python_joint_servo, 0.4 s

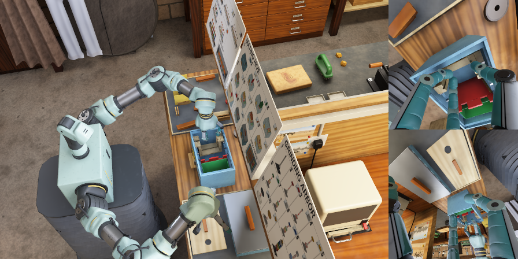R joints 129 56 -98 83 -100 122 54, 484 -322 229, 13 34 -93, -50 84 23, 101, tips 0 -109 130, 29 16 146, -29 17 147. L joints 111 15 -91 73 -115 125 17, 547 66 128, 0 0 -100, 100 3 0, 28, tips 0 46 147, 8 -4 146, -9 -5 147. Torso joints 233. Base. Camera 414 -936 1527, 5 60 -80, 98 -16 -7
right.servo_j([2.246, 0.973, -1.705, 1.457, -1.738, 2.135, 0.941])
right.gripper.move(0.101)
right.move_thumb(0.000, -0.109, 0.130)
right.move_index(0.029, 0.016, 0.146)
right.move_middle(-0.029, 0.017, 0.147)
left.servo_j([1.938, 0.270, -1.589, 1.266, -2.015, 2.176, 0.294])
left.gripper.move(0.028)
left.move_thumb(0.000, 0.046, 0.147)
left.move_index(0.008, -0.004, 0.146)
left.move_middle(-0.009, -0.005, 0.147)
torso.move(0.233)
base.move(0.000, 0.000, 0.000)

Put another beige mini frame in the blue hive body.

right.gripper.move(0.102)
right.move_thumb(0.000, -0.110, 0.131)
right.move_index(0.029, 0.017, 0.146)
right.move_middle(-0.028, 0.016, 0.147)
left.servo_j([1.937, 0.257, -1.589, 1.255, -2.015, 2.175, 0.295])
left.gripper.move(0.027)
left.move_index(0.008, -0.004, 0.147)
left.move_middle(-0.008, -0.005, 0.147)
